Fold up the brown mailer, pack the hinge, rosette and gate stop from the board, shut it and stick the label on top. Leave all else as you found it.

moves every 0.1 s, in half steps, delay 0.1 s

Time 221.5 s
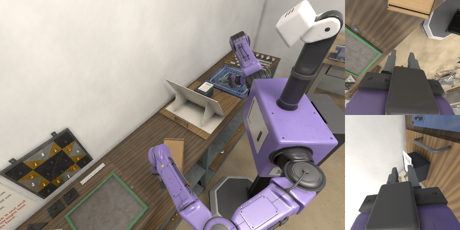C546 R573716536419534549529594483028e586623499 L472709342500600500599500489035e518647272

R502534499
hold
hold
hold
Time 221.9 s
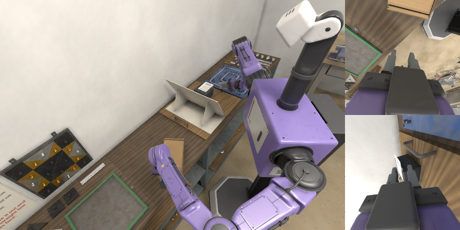C546 R574723536420534549529594483028e588626500 L472709342500600500599500489035e518647272

hold
R484502508
R469506518
R456506524
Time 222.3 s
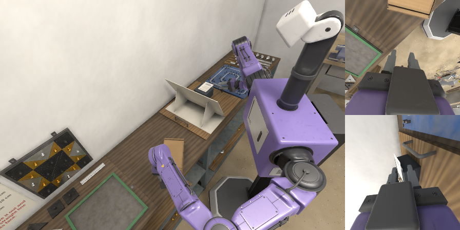C546 R572723537420534549529594482028e588626500 L472709342500600500599500489035e518647272

R455508527
R459506525
R464506521
R467506519
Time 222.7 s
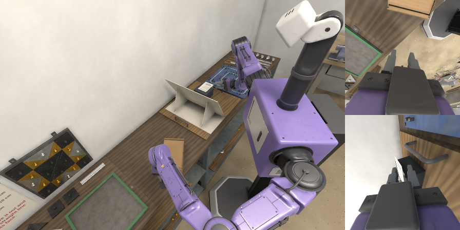C546 R565724541420534549529594482028e587626500 L472709342500600500599500489035e518647272

R470504517
R477504513
hold
hold
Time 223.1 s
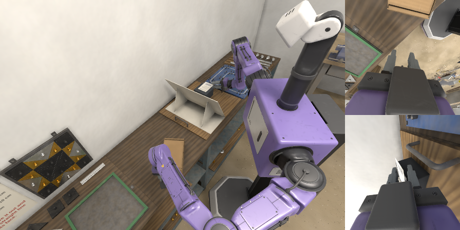C546 R561725543420534549529594482028e587626500 L472709342500600500599500489035e518647272

R500500500500500500486
hold
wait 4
R500498500500500500495
hold
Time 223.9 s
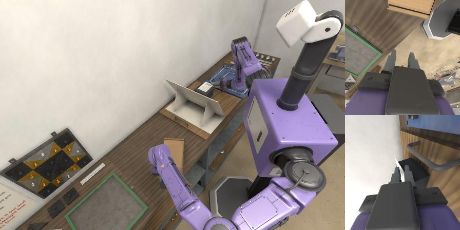C546 R561725543420534549529594482014e587626500 L472709342500600500599500489035e518647272

R500498500500500500495
R500500500500500500497
hold
R500500500500500500497
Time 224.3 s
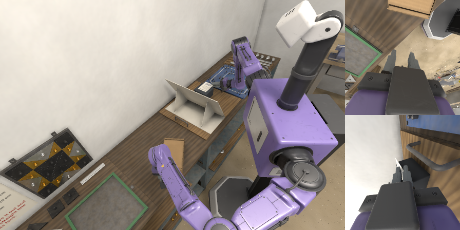C546 R561725543420534549529594482003e587626500 L472709342500600500599500489035e518647272

R499498498
R497496495
R495486492
R490474488e487464492
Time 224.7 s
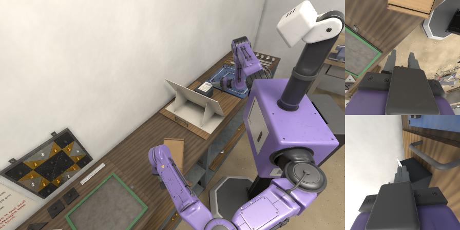C546 R561723543420533549528594482000e586624500 L472709342500600500599500489035e518647272

R486460483
R482450476 L499500496500500500500
R482444476
R483442478
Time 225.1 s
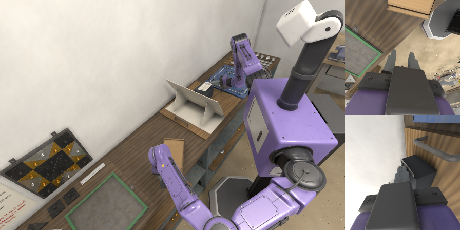C546 R559717541420534549529594482000e583617498 L472709342500600500599500489035e518647272

R483436478
R482426473
R484418468
R484412465e444432451
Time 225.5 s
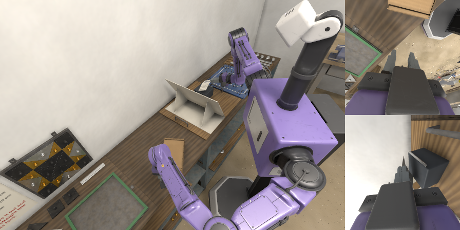C546 R556707537420535549530594482000e577607493 L472709343500600500599500489035e518647272

R486426471e446446454
R490452481
hold
R499494498
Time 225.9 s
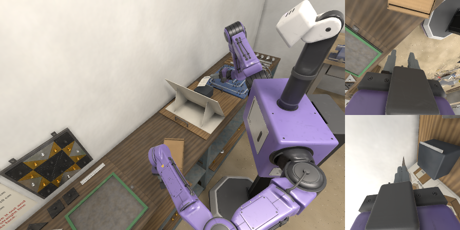C546 R554696533420535549530594482000e570600487 L472709342500600500599500489035e518647272

hold
hold
R496448501
R491398501500498500500
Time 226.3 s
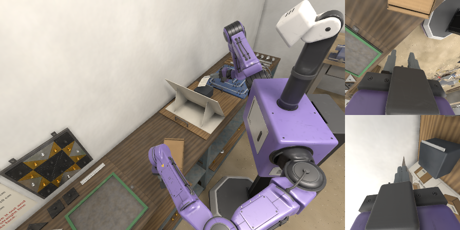C546 R554696533420534549529594482000e570599486 L472709342500600500599500489035e518647272

R487352502500496500500
R483340499
R473344496500496500500
R461358492501496502500
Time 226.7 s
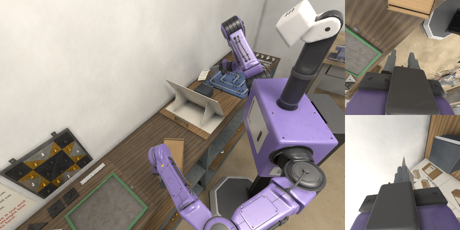C546 R552674533419535547530594483000e561586469 L472709342500600500599500489035e518647272

R440380485501494502500
R417402475501490502500
R388430464500488500500
R364456450500486500500 L500500500
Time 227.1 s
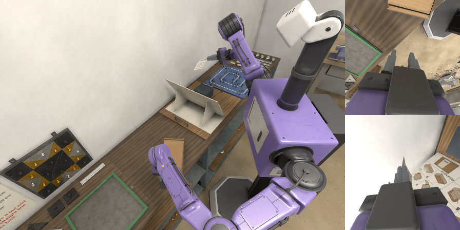C546 R542655531417534545530594484000e553580451 L472709342500600500599500489035e518647272

R349478437500484500500
R343490424500484500500
R345496413500486500500
R350498399501486502500e469522379
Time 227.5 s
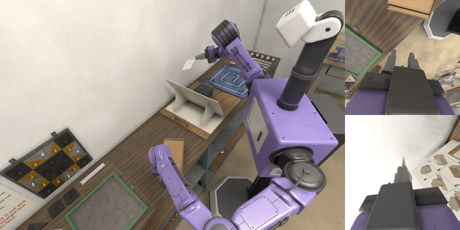C546 R519651521414535538532594486000e544583433 L472709342500600500599500489035e518647272

R359500387498488501500e505500391
R368502379498488501500e544472414
R378502369500488500500e574452437
R388502363500486500500e584448457
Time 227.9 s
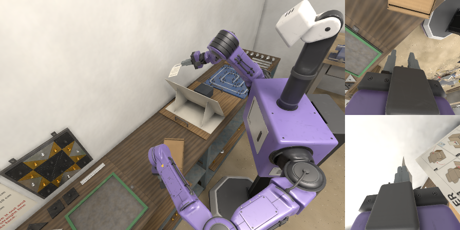C546 R496651504412534532532594488000e547582417 L472709342500600500599500489035e518647272

R399502353500486500500e584450471
R408504345500486500500e578456485
R418510338500484500500e569464496
R430518335500484500500e555472504
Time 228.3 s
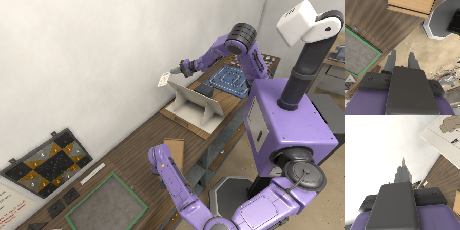C546 R480652481410534526533594491000e559575413 L472708342500600500599500489035e518647272

R445528333500484500500e538480511
R460538333500482500500e523486516
R476550332500482500500e505492523
R490558332500480500500e488498529
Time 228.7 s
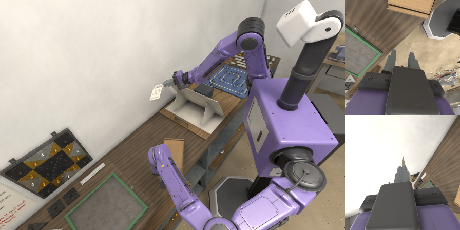C546 R471657455408534519534594494000e563572414 L472709342500600500599500489035e518647272

R501568334500480500500e469506537
R507574340500480500500e450516545
R514580354498482501500e435530536
R518584371498482501500e424542526
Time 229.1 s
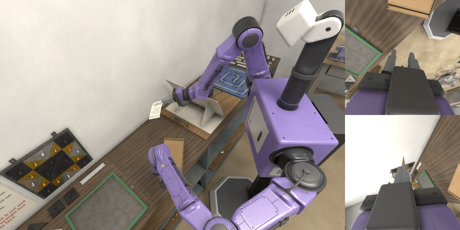C546 R470668428407534509534594497000e557574419 L472709342500600500599500489035e518647272

R524590391498484501500e417554502
R528596408500486500500e411566496
R534602428500488500500e407580494
R539608446499490503500e406592495
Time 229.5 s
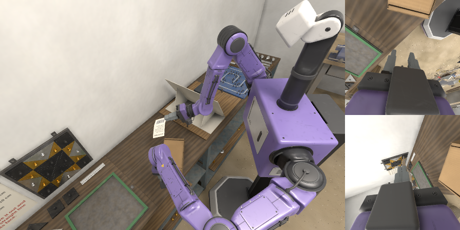C546 R474682411406534502534594500000e544584419 L472709342500600500599500489035e518647272

R544612462499490503500e407606504
R546616472499492503500e411618510
R549618480498492501500e419626512
R547614484500492500500e435624502
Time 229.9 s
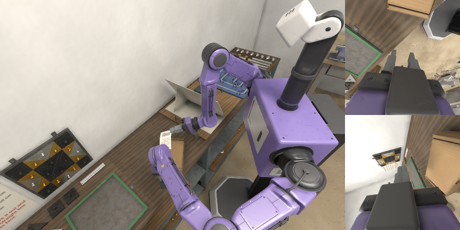C546 R481700404406533497533594501000e529602420 L472709342500600500599500489035e518647272

R536582489e460592493
R522546493e480552494
hold
hold
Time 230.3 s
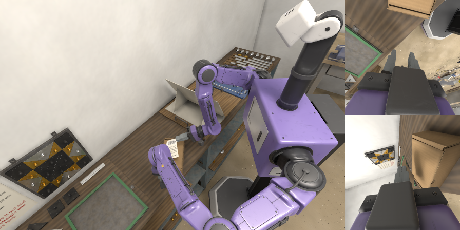C546 R486713403406533494533594502000e524613419 L472709342500600500599500489035e518647272

hold
R500500500
R496506501 L502504518
R490516499 L506514549
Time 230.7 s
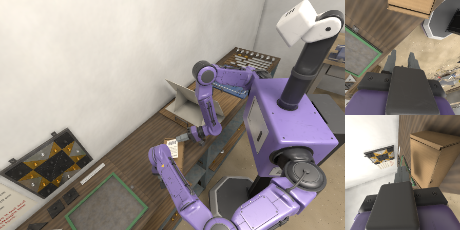C546 R486713403406533494533594502000e524613419 L472709342500600500599500489035e518647272

R491530501500502500500e489532505 L509522580e473512561
R498542504e483548514 L510528599e468518576
R505548508e482556516 L511528608e471520584
R510548508e485556510 L512528609e474516589
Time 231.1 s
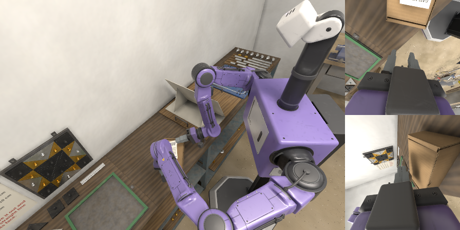C546 R485718403406533495533594502000e522619421 L474712354500600500599500489035e513649283

R512546507 L512528607500502500500e482518589
R511542502 L512532602e485518591
R508534502 L511538593e492524586
R506520501 L509548583
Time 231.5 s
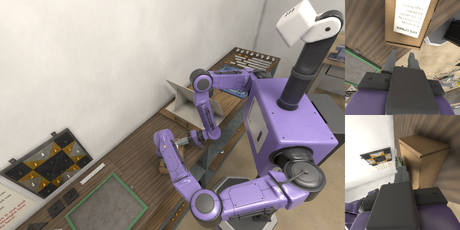C546 R487725404406533495533594502000e520627420 L475717371501600500599499489035e511652298

L508556571
L507560558
L506558542
L503548522e509528525
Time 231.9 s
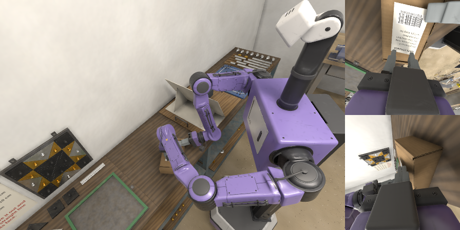C546 R487727404406533495533594502000e520628420 L477725382501600499599499488035e511656308

L501536509
hold
hold
hold
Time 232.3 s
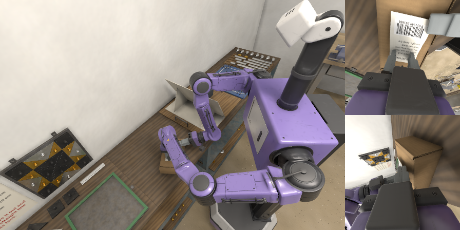C546 R487726404406533495533594502000e520628420 L477730384500600500599500488035e512658310

hold
hold
hold
R497502502
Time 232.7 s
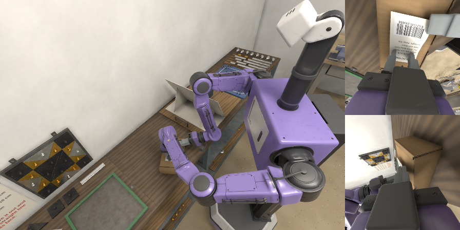C546 R487726404406533495533594502000e520628420 L477730384500600500599500488035e512658310

hold
hold
hold
R497498502500500500510
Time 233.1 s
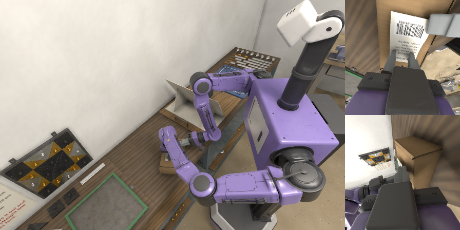C546 R487727404406533495533594502000e520628420 L477730384500600500599500489035e512658310

R496496501500500500512
R496496501
R498494501
R509494511
